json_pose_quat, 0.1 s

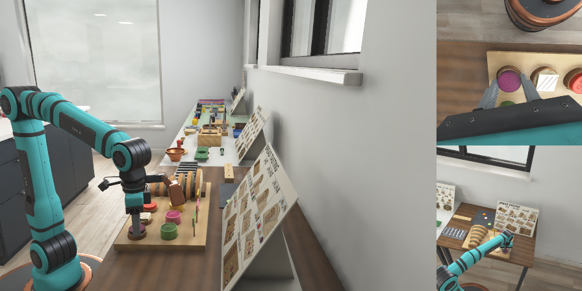R 367 -396 49, -1 0 -100, 11 99 0, 46. Base. Camera 318 -1196 520, 34 90 -27, 94 -35 1
{"arm": {"position": [0.367, -0.396, 0.049], "rotation": [0.003, -0.057, -0.998, 0.001], "gripper": 0.046}, "base": [0.000, 0.000, 0.000]}

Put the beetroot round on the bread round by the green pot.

{"arm": {"rotation": [0.001, -0.057, -0.998, 0.001], "gripper": 0.042}}
